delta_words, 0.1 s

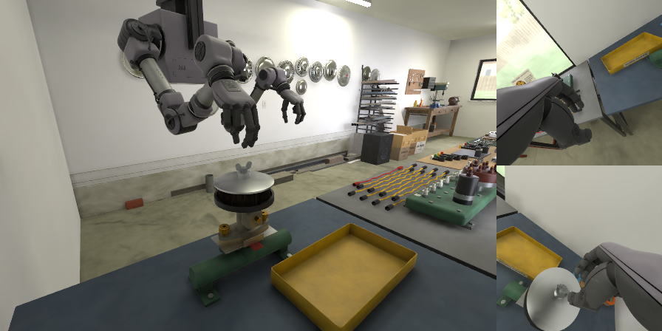R -15 106 545, 0 100 0, 56 0 -83, 34, tips 15 22 125, 23 71 125, 5 71 125, -11 40 66, -27 38 59. L 196 123 1078, 0 100 0, -75 0 66, 41, tips 15 -19 124, 23 -75 126, 5 -75 125, -11 -40 66, -27 -38 59. Base. Camera 466, 0 30 96, 100 1 0

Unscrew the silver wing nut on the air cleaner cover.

R right 2 down 23 near 1 cw 3 close 1t500500500i500499500m500499500r500500500l500500500 L right 0 open 1t500500500i500500500m500499500r500500500l500500500 B500500500
